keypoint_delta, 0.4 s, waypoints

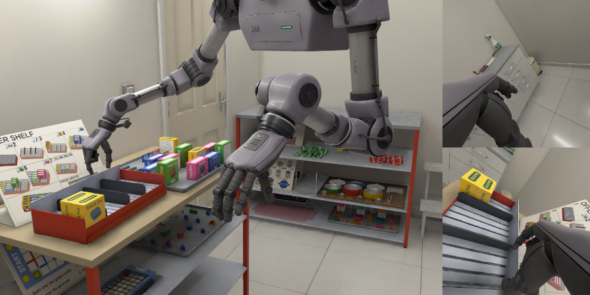R -438 425 1412, 3 100 5, -70 6 -71, 36, tips 15 12 124, 24 81 126, 5 44 74, -11 41 66, -27 38 59. L 40 289 719, 0 100 0, 83 0 56, 96, tips 15 12 123, 26 -105 124, 5 -106 125, -16 -106 122, -40 -102 103. Base. Camera 558, 0 25 97, 100 1 0

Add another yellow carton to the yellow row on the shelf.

R504499576477504503507498472t500500500i500500500m500500500r500500500l500500500 L500500500500500500500500500 B500500500
